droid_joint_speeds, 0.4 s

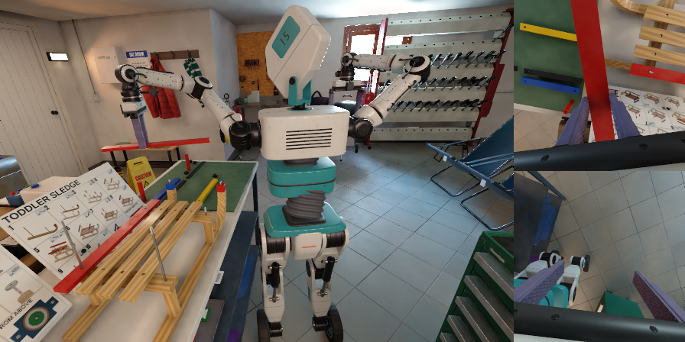R joints -2 131 33 110 -41 97 -143, 320 -300 366, 0 0 -100, 0 -100 0, 128. L joints 127 28 56 90 -123 -102 143, 74 629 347, 1 0 -100, -100 -8 -1, 37. Torso joints 388. Base. Camera -864 254 602, 91 -7 -40, -9 -99 -4

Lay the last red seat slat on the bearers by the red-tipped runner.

[0.00, 0.00, 0.00, 0.01, 0.00, 0.00, 0.00, 0.00, 0.09, 0.30, -0.40, 0.22, -0.03, -0.02, 0.49, 0.79, 0.002, 0.000, 0.000, 0.000]
